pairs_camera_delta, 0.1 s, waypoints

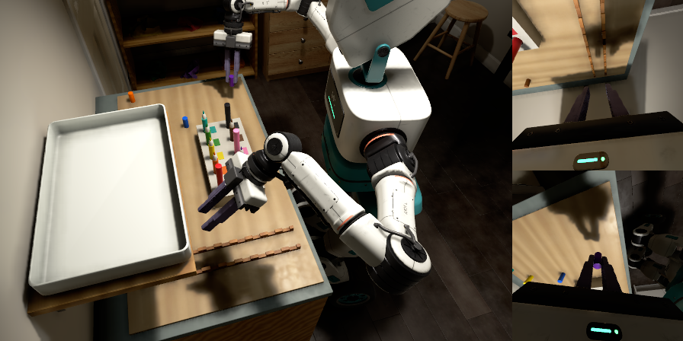R -91 -341 1353, -7 85 52, 98 14 -10, 18. L -116 109 852, -66 60 45, 26 74 -62, 39. Base. Camera 929, 0 -64 -77

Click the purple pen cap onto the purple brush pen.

R: position x=+8 y=+14 z=-72 rotation rx=+1.1 ry=-6.1 rz=-7.5 grip=-18 | L: position x=+0 y=+0 z=+0
